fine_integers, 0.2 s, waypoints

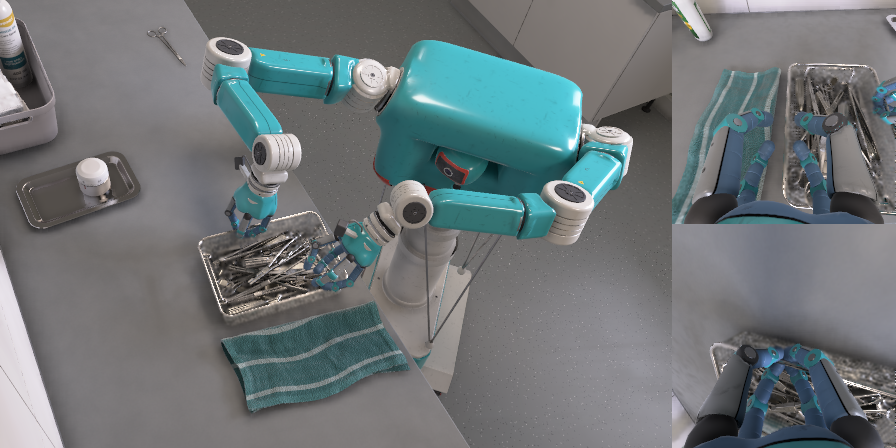R 464 -412 948, 22 -20 -95, 3 98 -20, 3, tips 0 -9 122, 6 0 123, 0 8 122, -6 0 122. L 553 -232 1018, 51 -57 -65, -22 -81 54, 36, tips 0 25 124, 25 0 123, 0 -24 123, -25 0 123. Camera 1190 -159 2030, -60 -6 -80, -27 95 13
46396,-41192,94791,37,29008,-3008,330,0,-918,12177,646,0,12280,0,752,12240,-577,0,12185,55259,-23192,101809,24020,-615,7683,3572,0,2472,12350,2470,0,12329,0,-2440,12308,-2460,0,12307

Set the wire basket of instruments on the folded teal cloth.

46340,-41163,94930,-161,29087,-3173,0,100,1383,10376,-2955,0,8682,300,-2748,9039,2621,0,9184,55241,-23095,101833,24024,-636,7690,3534,0,2480,12349,2457,0,12320,0,-2452,12303,-2432,0,12303
